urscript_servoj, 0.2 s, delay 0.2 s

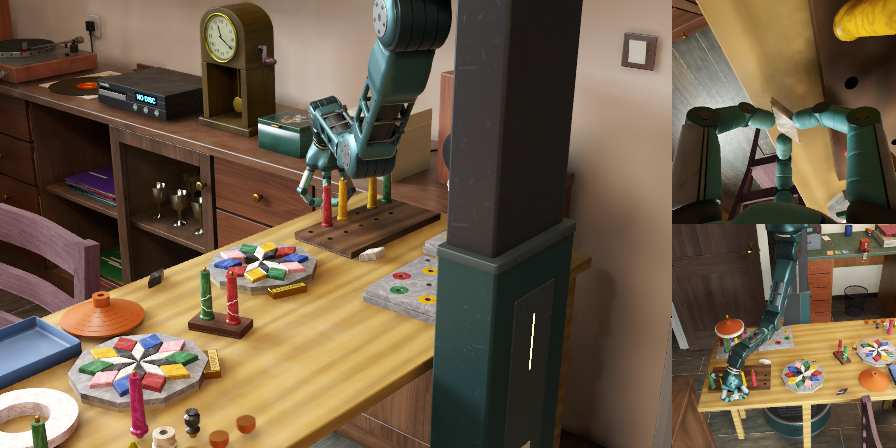R joints 31 29 71 -13 -61 -160, 523 -286 862, 0 0 -100, -66 75 0, 23, tips 0 -19 136, 17 10 136, -17 10 136. Torso joints 733. Base. Camera -837 1210 1615, 62 -69 -37, -75 -67 0
servoj([0.5332, 0.5016, 1.2309, -0.2248, -1.0667, -2.7884])
rq_move(216)
set_thumb([0.000, -0.019, 0.136])
set_index([0.017, 0.010, 0.136])
set_middle([-0.017, 0.010, 0.136])
set_torso([0.733])
set_base([0.000, 0.000, 0.0000])

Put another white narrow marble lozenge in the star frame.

servoj([0.5335, 0.5018, 1.2328, -0.2243, -1.0681, -2.7891])
rq_move(241)
set_thumb([0.000, -0.017, 0.134])
set_index([0.013, 0.008, 0.134])
set_middle([-0.014, 0.008, 0.134])
set_torso([0.779])
set_base([0.000, 0.000, 0.0003])
